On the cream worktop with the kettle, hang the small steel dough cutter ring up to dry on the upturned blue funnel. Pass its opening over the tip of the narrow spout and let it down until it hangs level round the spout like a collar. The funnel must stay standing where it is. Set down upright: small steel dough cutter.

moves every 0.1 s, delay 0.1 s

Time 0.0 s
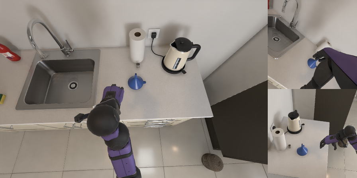C566 R475625291500600500496500600093t515490622i521603619m504605623r487605619l472601598e494641217

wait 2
Ri501500500r500493502l500498501
Ri502500500m501500500r500464501l501481507
Rm502500500r501442485l504457503
Rm502500500r503440464l509440482
Ri501500500r504463462l509453467
Rr503485473
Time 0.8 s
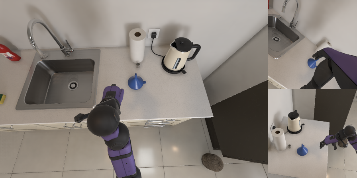C566 R475625291500600500496500600093t515490622i523603619m506605623r489546606l475557601e494641217

Rr501498490l502495488
Rr500499495l502499498
Rl501499498 B505500500
Rr500499497 B517500500
B529500500
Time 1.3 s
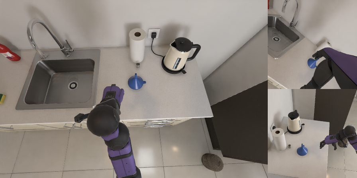C566 R475625291500600500496500600093t515490622i524603619m506605623r491532580l481533574e494641218

Rl501500498 B531500500
B521500500
hold
Rl501500500
hold
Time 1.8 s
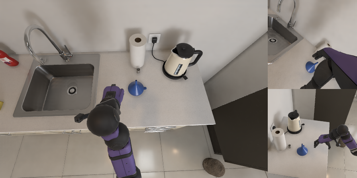C566 R475625291500600500496500600093t515490622i524603619m506605623r491531578l481532571e494641217

hold
hold
R501500502t500501500m500499500
R505500511500503503500t500509500i500492502m500491500
R510501522500506507500t500512500i500490503m500488500
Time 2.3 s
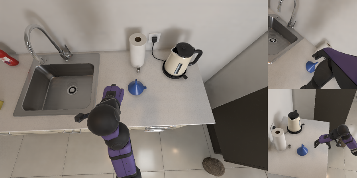C566 R476625291500600500496500600093t515491622i524603619m506604623r491531578l481532571e494641218

R516502535500509511500t500511500m500488500
R521503545501511513500t500511500i500491502m500488500
R524503551503513514500t500511500i500490501m500488500
R524504552504514513500t500510500i500489501m500489500
R524505552505515512500t500507500i500495500m500495500
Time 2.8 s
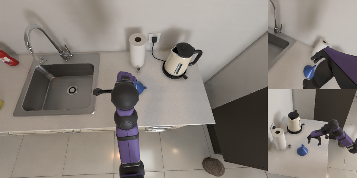C566 R484627312479598503514500599061t515510622i524586623m506584623r491531578l481532571e497638225

R524505553506515510500t500505500i500496500m500496500
R523505552506515508500i500496500
R522505550505515506500t500499500
R517505539504512504500t500501500
R512504527503509502500m500498500l501500500
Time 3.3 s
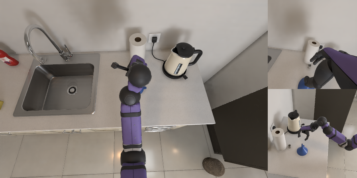C566 R495629338467593517539497592049t515515622i524579623m506579623r491531578l481532571e498632236

R508504520502506501500t500509499i499496500m500495499r500499497l501500497
R508503519502506500500t500501500i500499500m500499500r500500499l501500500
R508503518501506500500m500502500r500500501e495491513
R508503519501506500500r500500501
R511504530499510499500t500498500i500501500
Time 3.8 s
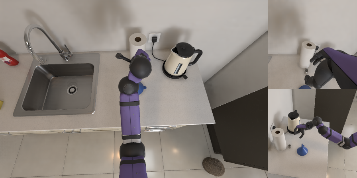C566 R499630348468592524549495587045t515518622i524578623m506577623r491531578l482532570e497628242

R517507540498513497500
R514504543496514496500
R514506535493512495500
R509503527492509495500
R506502519493506496500
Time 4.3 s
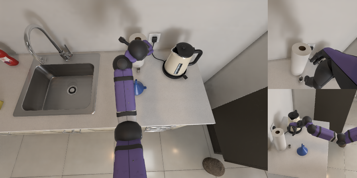C566 R506633366477595522565498576047t515517622i524578623m506578623r491531578l482532570e494613257

R503501510495504497500
hold
hold
hold
hold
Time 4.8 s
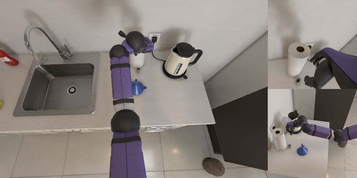C566 R508633369481597518569500573047t515517622i524578623m506578623r491531578l482532570e492603265

R500501500
R500506500e501507499
R500512500e501513500
R501520500e501520500
R500524500e501524499
R500529500e501527498
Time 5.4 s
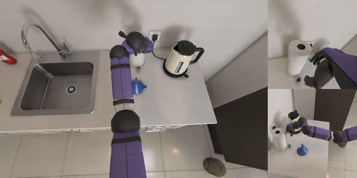C566 R508634370481597518569500573047t515517622i524578623m506578623r491531578l482532570e492602264

R500528500e501527498
R500524500e501525499
R500521500e500523500
R500523500e500524500
R500524500e500524500
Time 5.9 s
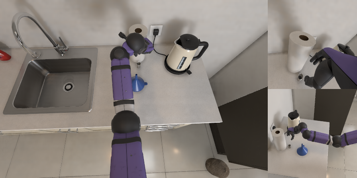C566 R508635369481597518569500573047t515517622i524578623m506578623r491531578l482532570e492603264

R500525500e501524499
R500521500e500522500
R500521500e500522500
R500522500e500523500
R500523500e500523500
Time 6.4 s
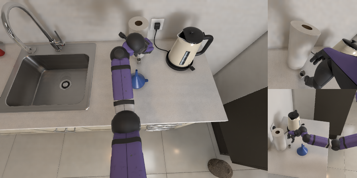C566 R508635369481597518569500573047t515517622i524578623m506578623r491531578l482532570e492603264

R500523500e500523500
R500519501e500521501
R500514500e500517502
R500507500e500510501
hold
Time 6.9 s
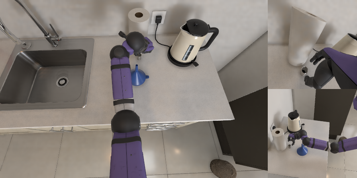C566 R508633369481597518569500573047t515517622i524578623m506578623r491531578l482532570e492603264

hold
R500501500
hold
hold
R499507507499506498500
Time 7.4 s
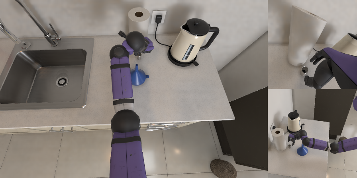C566 R508634369481597518569500573047t515517622i524578623m506578623r491531578l482532570e492603264

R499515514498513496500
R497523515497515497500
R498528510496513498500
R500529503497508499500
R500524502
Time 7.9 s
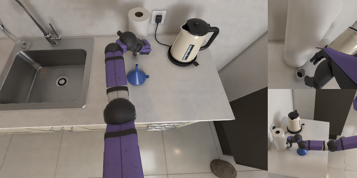C566 R508644374489598515581500558047t515517622i524578623m506578623r491531578l482532570e488592270

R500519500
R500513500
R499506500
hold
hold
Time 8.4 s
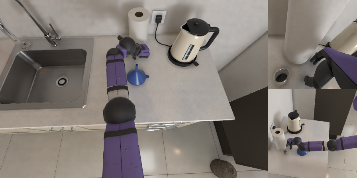C566 R507650375489598516582500557047t515517622i524578623m506578623r491531578l482532570e488590271

hold
R499496498499494497500
R497491495497487494500
R493487492496483492500
R491485492496483492500
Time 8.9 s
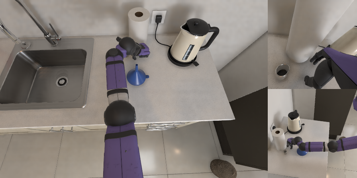C566 R507648373493599512575497566047t515517622i524578623m506578623r491531578l482532570e488594269

R488485493496483492500
R487485494496483492500
R484486497496482492500
R482487499495482492500
R481490502495482491500
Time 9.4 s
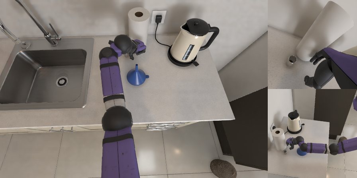C566 R501641370504600505550494586047t515517622i524578623m506578623r491531578l482532570e486599266

R481492504496483492500
R482496505496483492500
R483498506496483492500
R484499507496482492500
R486500507496482492500
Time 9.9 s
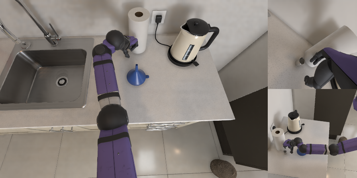C566 R492638372519598501521495598047t515517622i524578623m506578623r491531578l482532570e482596267

R489501507496483492500
R491501506497485493500
R495501503498491496500
hold
R500500500500499500500
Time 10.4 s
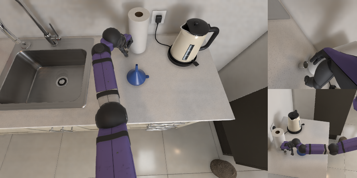C566 R488638375529596501497500600047t515517622i524578623m506578623r491531578l482532570e482594268

hold
R500500500
R499501504501497499500
R498504510503490498500
R498511512502486497500
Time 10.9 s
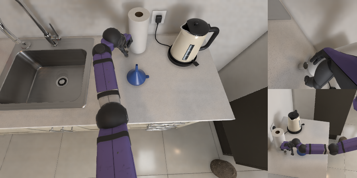C566 R488638376530595503494499600047t515517622i524578623m506578623r491531578l482532570e482594268

R499519510500486497500
R499522507499489497500
R499521503
R499518500
R500513500
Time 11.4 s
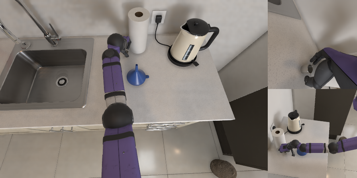C566 R487647380534594508476500597047t515517622i524578623m506578623r491531578l482532570e486596268

R501508500
hold
hold
hold
Rt500505500i500496500m500496500
Rt500513500i500488500m500488500
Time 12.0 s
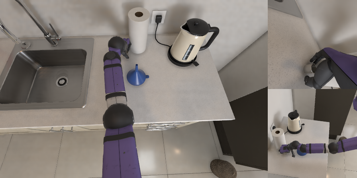C566 R487650380533594509476499597047t515517622i524578623m506578623r491531578l482532570e487597267

Ri500487500m500488500
Rt500511500i500487499m500488500
Rt500506500i500494500m500495500
Rt500498500i500498500m500495500
Rt501506498i499496499m500498499
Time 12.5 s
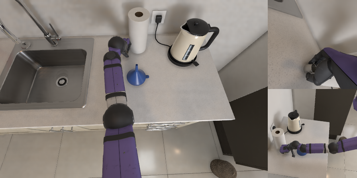C566 R487650380533594509476499597024t514527623i524566623m506564623r491531578l482532570e487597267

Rt502511496i499493499m500497498r500499497l501500498
Rt502512496i499494499r500499496l502499496
Rr500499496
Ri499493499m500496499r500499496l502499496
Rr500499496l501499496
hold
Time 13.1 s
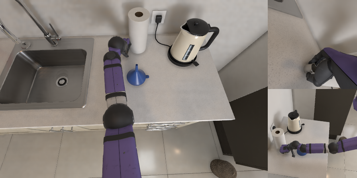C566 R487650380533594509476499597023t515527622i524566623m506564623r492530574l483531565e487597267

Rr500499496l501500497
R500496500501500501500
R500489499503499502500r500499496l501500497
R502477498505498503500
R503467494505497504500r500500496
R505456490504495504500l500501499
